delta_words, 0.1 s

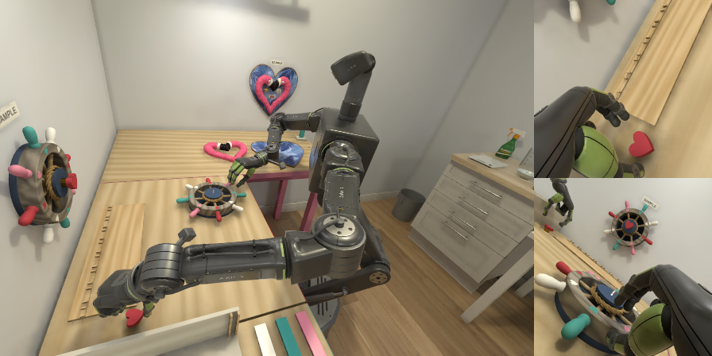R -48 544 822, -47 77 -44, -57 -64 -51, 32, tips 15 24 124, 23 70 125, 7 71 125, -10 41 66, -21 39 60. L -214 545 293, 0 100 0, 97 0 -25, 56, tips 15 -11 125, 24 -82 126, 6 -82 126, -10 -40 66, -22 -39 59. Base. Camera 609, 8 52 85, 99 -15 0

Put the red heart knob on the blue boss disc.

R right 0 close 1t500500500l499500499 L down 6 cw 1 close 5t501495499i500503499m500504499r500500498l501500499 B500500500
